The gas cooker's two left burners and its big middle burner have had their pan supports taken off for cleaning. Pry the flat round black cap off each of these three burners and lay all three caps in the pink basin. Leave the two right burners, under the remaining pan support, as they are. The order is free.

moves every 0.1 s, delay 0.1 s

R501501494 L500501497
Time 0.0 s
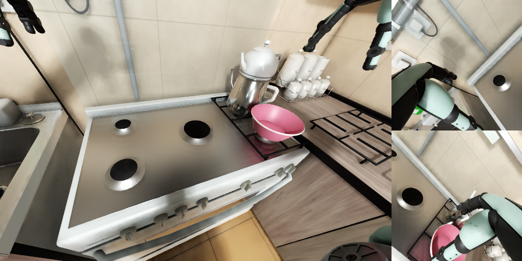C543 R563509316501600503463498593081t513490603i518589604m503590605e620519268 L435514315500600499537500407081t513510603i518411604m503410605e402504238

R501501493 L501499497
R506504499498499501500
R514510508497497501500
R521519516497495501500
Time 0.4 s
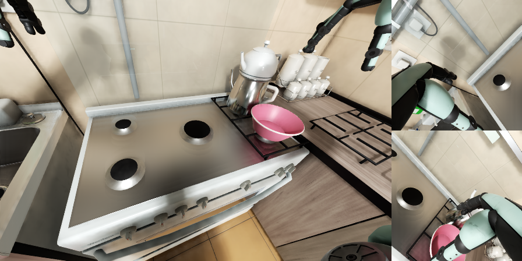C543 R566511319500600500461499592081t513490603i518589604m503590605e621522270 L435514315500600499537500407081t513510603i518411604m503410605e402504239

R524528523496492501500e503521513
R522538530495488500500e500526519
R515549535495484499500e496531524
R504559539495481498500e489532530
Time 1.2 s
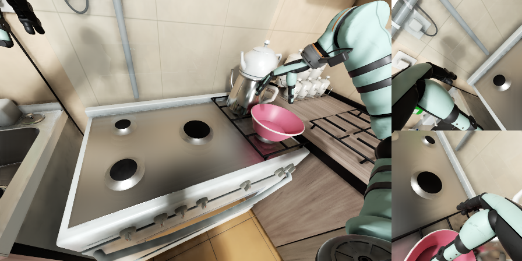C543 R563554352512599489417516554081t513490603i518589604m503590605e613546291 L435514315499600499537500407081t513510603i518411604m503410605e402504238

R441544519503467489500e444517548
R444534512505469489500e444510541
R451526506505473490500e447507533
R460517502505478491500e452504526
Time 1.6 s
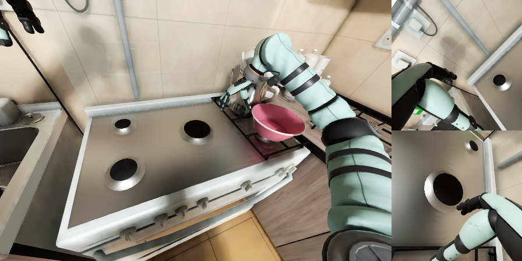C543 R541570360532595502406531512081t513490603i518589604m503590605e597548305 L435514315500600499537499407081t513510603i518411604m503410605e402504238

R472510500504485493500e460503519
R485505498503492497500e472503513
Re480506509
hold
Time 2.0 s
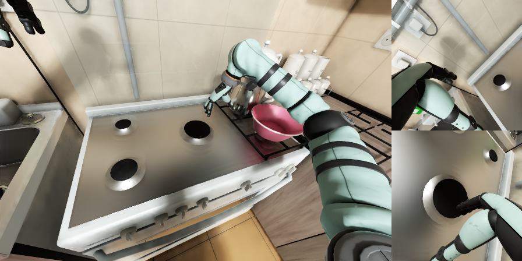C543 R533574361537592511407538499081t513490603i518589604m503590605e591548309 L435514315500600499537500407081t513510603i518411604m503410605e402504238

R501499498500500500500
R501500498500500500500
R502502499
R510510500
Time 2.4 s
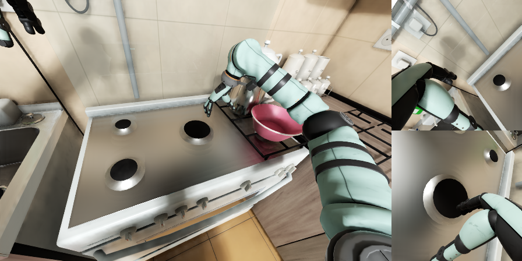C543 R533574361537592511407538499081t513490603i518589604m503590605e590548309 L435514315500600499537500407081t513510603i518411604m503410605e402504238

R518518501
R520524501
R517526501
R506524499
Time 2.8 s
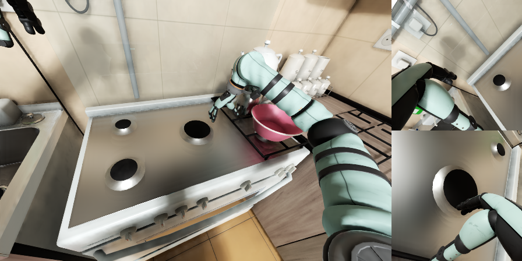C543 R540582362537592511407537499081t513490603i518589604m503590605e595552306 L435514315500600499537500407081t513510603i518411604m503410605e402504238

R494519496
R486510495
R483503495
R482500494
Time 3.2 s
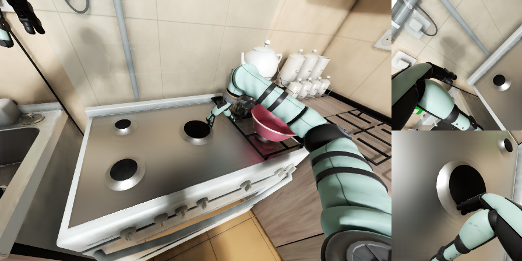C543 R536589361537592511407538499081t513490603i518587605m503589605e594556307 L435514315500600499537500407081t513510603i518411604m503410605e402504238

R482499494
R483499495i500502499
R486499496i500503499
R492499496
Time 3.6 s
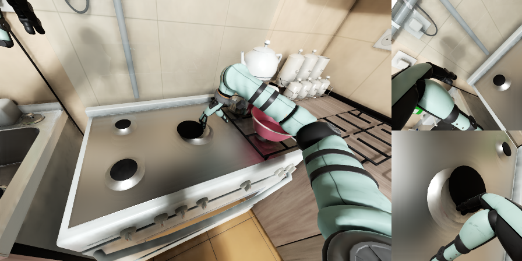C543 R529589360537592511407538499081t513490603i518587605m503589605e590556309 L435514315500600499537500407081t513510603i518411604m503410605e402504238

R497500497i500504499
hold
hold
hold
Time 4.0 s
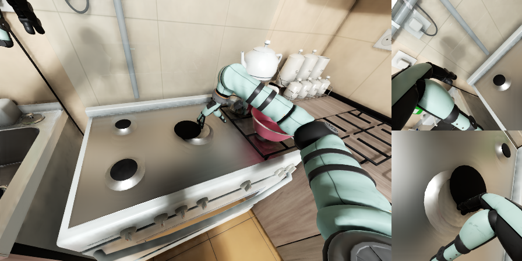C543 R528589360537592511407537499081t513490603i518590604m503589605e589556309 L435514315500600499537500407081t513510603i518411604m503410605e402504238

Ri500501500
R501499497i500499500
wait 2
R500498498i500499500
R497489497500500499500t500506501i500490501m500494500
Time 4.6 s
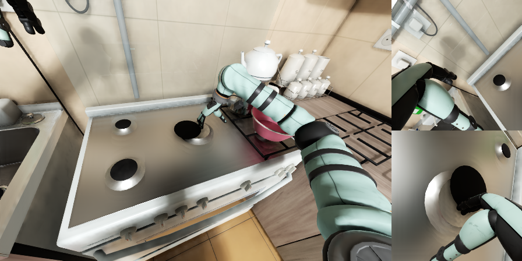C543 R528589359537592511407537499081t513490603i518588604m503589605e590556309 L435514315500600499537500407081t513510603i518411604m503410605e402504238

R492481496500499498500t500511501i500485501m500488500
R479487494501498495500t500511501i500485501m500488500
R467496492501498491500t500512500i500487500m500488500
R462501491500498490500t500512500i500488500m500488500
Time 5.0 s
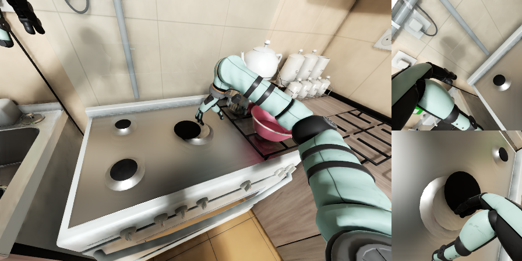C543 R521584358543590512410543498063t513500605i518573605m503578605e580552313 L435514315500600499537500407081t513510603i518411604m503410605e402504238

R461502491500497490500t500512500i500488500m500488500
R462502490501497490500t500512500i500495500m500488500
R462502490501497490500t500511500i500495500m500489500
R463502490501497490500t500504499i500496499m500499499
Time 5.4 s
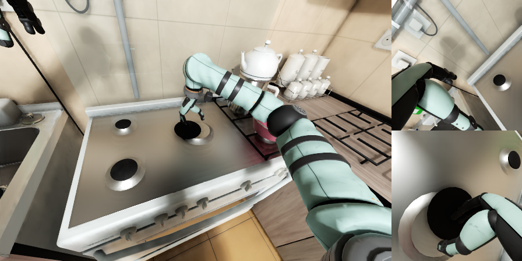C543 R505585355556581514418558494037t513514605i518562605m503564605e561548316 L435514315500600499537499407081t513510603i518411604m503410605e403504238

R464503489501498491500t501516496i500486497m500495498
R469505490500498492500t500502500i500499500m500498500
R476508492500498494500t500507499i500497500m500496500
R486511494501498497500t502518495i499490497m500492499
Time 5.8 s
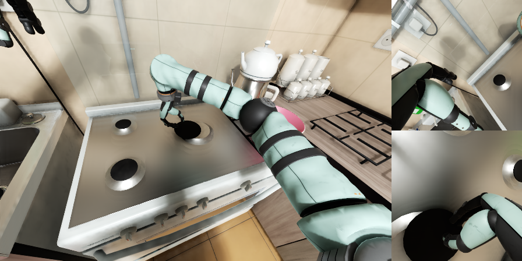C543 R490587352567572516428569491021t513523603i518554604m503559605e542547314 L435514315500600499537500407081t513510603i518411604m503410605e403504238

R495514495501499499500t500500501i500501500m500499500
R501515496t499493502i500506501m500501501
R503513497m500504501
R504507497
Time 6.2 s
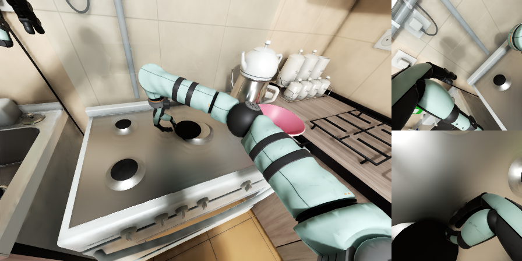C543 R487593352569570517430571491019t513525604i517556605m503557605e540551314 L435514315500600499537500407081t513510603i518411604m503410605e403504238

R505501497t500497500
R508499498
R511500499
R512500500
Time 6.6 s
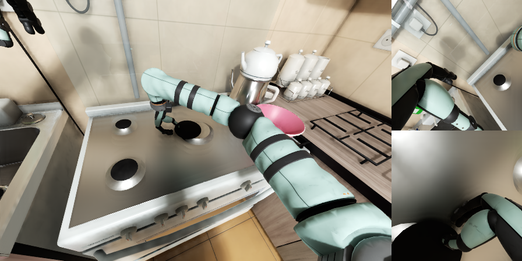C543 R489594352569571517430571491025t512520604i517559605m503558605e542551314 L435514315500600499537500407081t513510603i518411604m503410605e403504238

R512500500m500502501
R512500499
R511500499
R508500499
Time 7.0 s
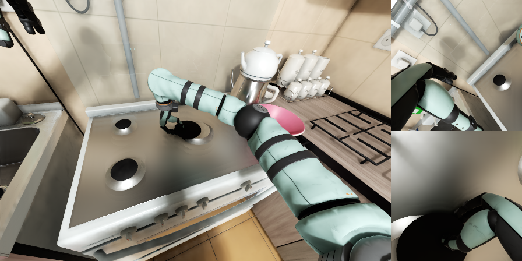C543 R494594353568571517429570491026t512520604i517559605m503558605e547551315 L435514315500600499537500407081t513510603i518411604m503410605e403504238

hold
Ri500499500
hold
Rt500502500i501500500m500498500
Rt500505500m500501500
R503499498m500501500
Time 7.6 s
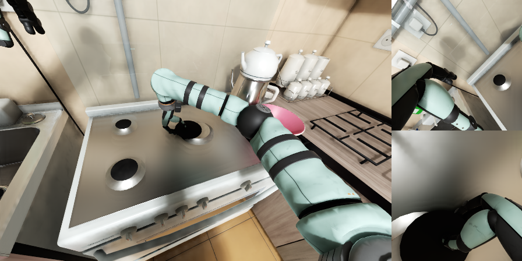C543 R495594353568571517429570491024t513522604i518560605m503557605e548551315 L435514315500600499537500407081t513510603i518411604m503410605e403504238

R503498498t500504500m500501500
R503498498t500504500i499500500
hold
R502498497t500504500
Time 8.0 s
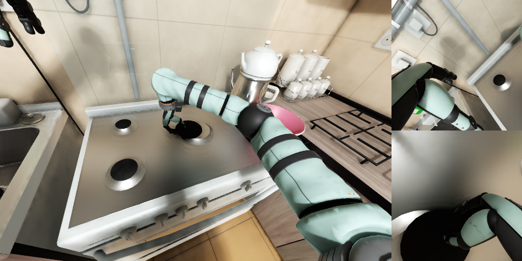C543 R495594353569571517430570491021t513526604i518560605m503559605e548551315 L435514315500600499537500407081t513510603i518411604m503410605e403504238

R502498497t500504500
R502496497
R501488497t500503500
R500480497t500503500
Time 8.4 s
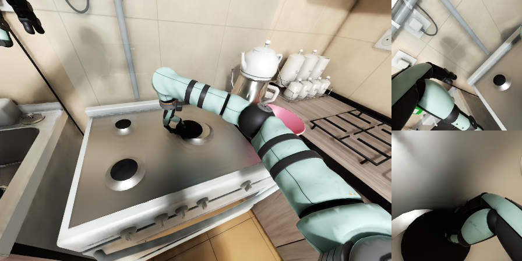C543 R496592353569571517430571491017t513530604i517560605m503559605e548550315 L435514315500600499537500407081t513510603i518411604m503410605e403504238

R502474497t500503500
R507469497501501500500t500503500
R516462498501503501500t500504500
R525458499501504501500
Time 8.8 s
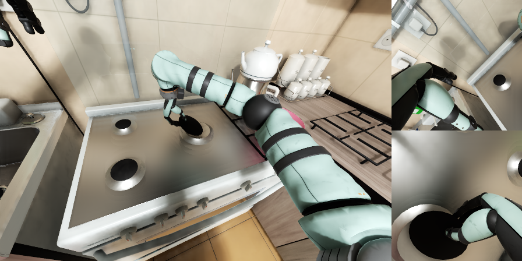C543 R499579353569571516429570492013t513534604i517560605m503559606e551541315 L435514315500600499537499407081t513510603i518411604m503410605e403504238

R535460500501504501500t500502499i500498499m500498499
R543466500501505501500t501513494i500490498m500494498
R547471501501506502500t503525485i500481494m500489496
R549474502501506502500t503522487e520497498
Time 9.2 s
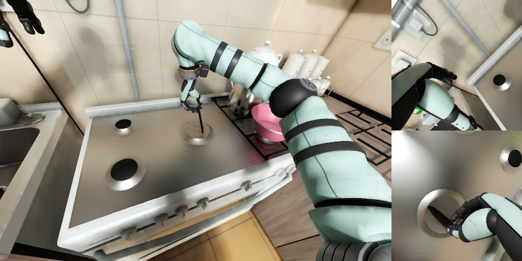C543 R514565354569572513428569498002t513541602i517555604m503556604e562533314 L435514315500600499537500407081t513510603i518411604m503410605e403504238

R550477502501506501500i499488496
R550478502501507500500t500488507i499501502m500501503
R551480501501507500500t499487506i500501502m500500503
R552483501501507501500t499489505i501500501m500499502
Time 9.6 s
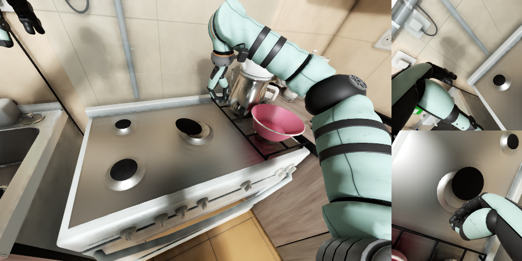C543 R539554356568573506427568507000t513542602i517553605m503551605e583526308 L435514315500600499537500407081t513510603i518411604m503410605e402504238

R553488501502507501500t500495502i501496501m500496501
R554492502502507501500i500496500m500495500
R554495502501507501500i499494500m500495500
R554498501501506501500i499493499m500494499
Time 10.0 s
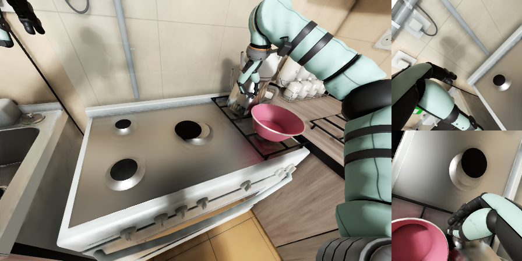C543 R560550357567574501426566515000t512537604i518549606m503547605e595526302 L435514315500600499537500407081t513510603i518411604m503410605e402504238

R550500501502506501500i500494500m500495500
R545500501502506501500i500497500m500499500
R534499500501505500500t502516493i499490495m501496497
R523499499501503500500t504530483i498480489m501491494
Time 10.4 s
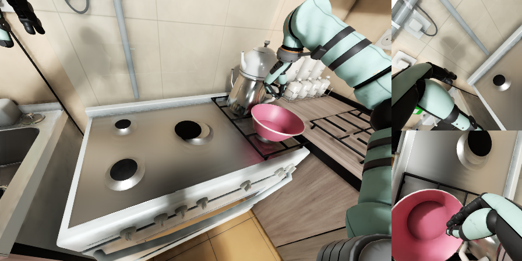C543 R582550358565576496427564524000t512537604i518544606m503543605e606527294 L435514315500600499537500407081t513510603i518411604m503410605e402504238

R511500498t505534479i498478487m501489493
Rt504524487i499484492m500492496
Rt503514493i499490495m500495498
Rt502505497i500497499m500498500
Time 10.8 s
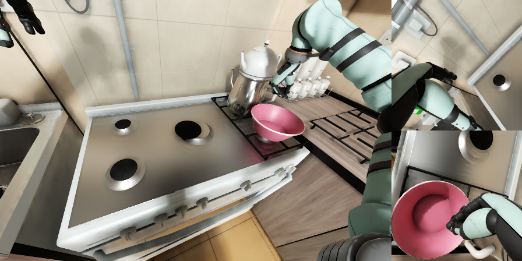C543 R586550358565576496427564525000t511542602i518541604m503542604e608527292 L435514315500600499537500407081t513510603i518411604m503410605e402504238

R500499497500500500500t501498500i501502501m500501501
Rt501498500
R492502497500499500500t500497500i501501501m500502501
R479506497500498499500t500490501i501507501m499508501
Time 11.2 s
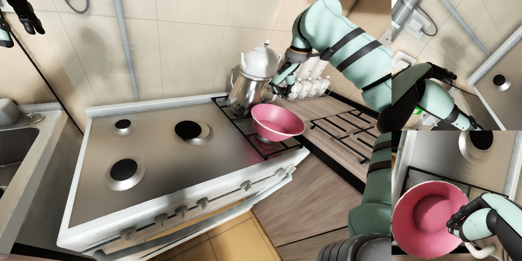C543 R584550358565576496427564524000t512539603i519545606m503543605e607527293 L435514315500600499537500407081t513510603i518411604m503410605e402504238

R467510496500496499500t500483501i501513501m499512501
R458513495499495499500t500481501i500515500m500514500
R453515494499495499500t500487501i499510500
R452515494499495500500i499504499
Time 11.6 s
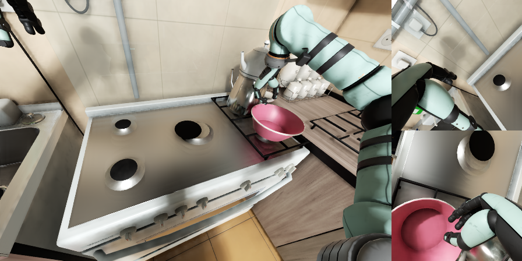C543 R567556357567574499427566518024t511521604i520559606m502557606e602529298 L435514315500600499537500407081t513510603i518411604m503410605e402504238

R451515494499494500500t501498500i499501499m501502500
R451515493499494500500
R451515493499495500500t501501500i499500499
R452515494500494499500i499499500
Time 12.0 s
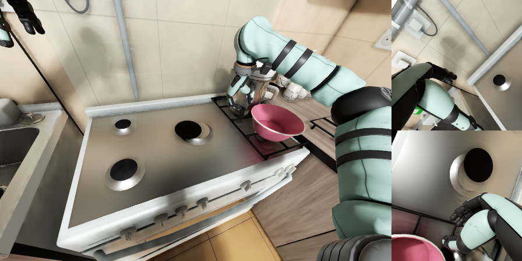C543 R545563355568573503427567511027t512520604i518559605m503559606e590531306 L435514315500600499537500407081t513510603i518411604m503410605e402504238

R451516494500494499500
R451515494499494500500
R452515494499494500500
R452516493499494500500
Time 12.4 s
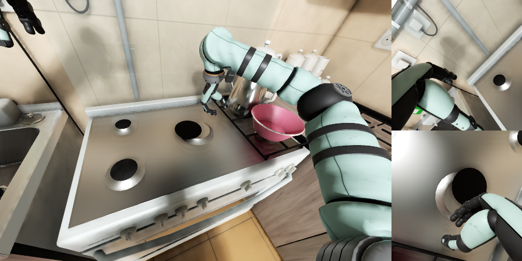C543 R524570354569572509428569503026t512520604i518558605m503559606e574534312 L435514315500600499537500407081t513510603i518411604m503410605e402504238

R452515494500494500500
R452514494500494500500
R454515493499495500500
R457515493500495499500
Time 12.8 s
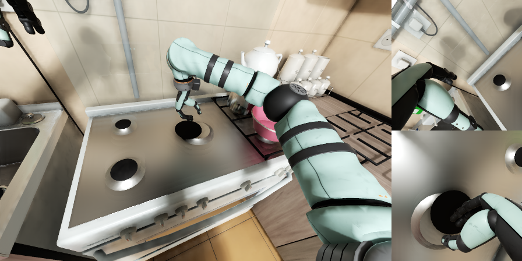C543 R502577353569571513429570496026t512520604i518558605m503559606e555537315 L435514315500600499537500407081t513510603i518411604m503410605e403504238

R464514494500495500500
R473513495500496500500
R484514496
R491515496500499501500
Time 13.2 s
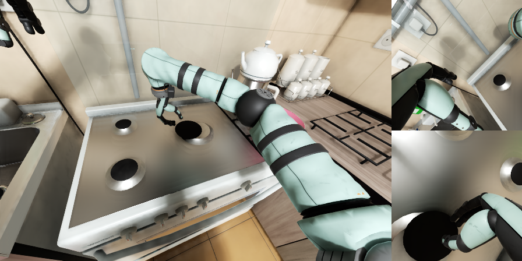C543 R490583352569570516430571491026t512520604i518558605m503559606e543541314 L435514315500600499537500407081t513510603i518411604m503410605e403504238

R496516496
R501517497501499501500
R503517497
R503515498
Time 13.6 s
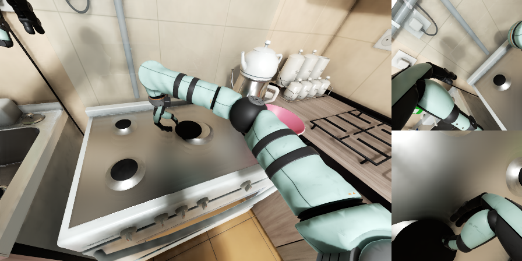C543 R488591352569571517430571491026t512520604i518558605m503559606e541547314 L435514315500600499537500407081t513510603i518411604m503410605e403504238

R503511498
R504505497
R507501497
R510500499m500501500
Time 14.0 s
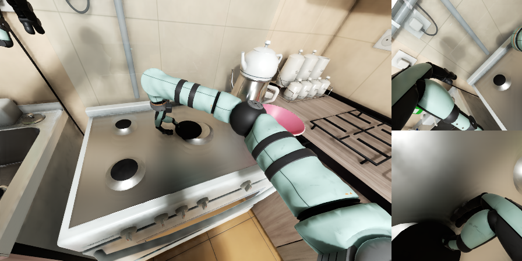C543 R489594352569571517430570491025t512520604i518558605m503557605e543548315 L435514315500600499537500407081t513510603i518411604m503410605e403504238

R511500500
R511500500m500502500
R512500500
R511500499m501503500
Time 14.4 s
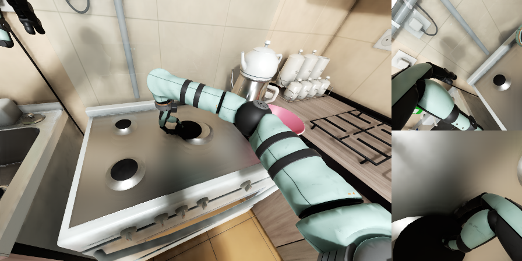C543 R493594353568571517429570491025t512520604i518558605m503558605e547549315 L435514315500600499537500407081t513510603i518411604m503410605e403504238

R510500499
R509501499
R507501499m500502501
hold
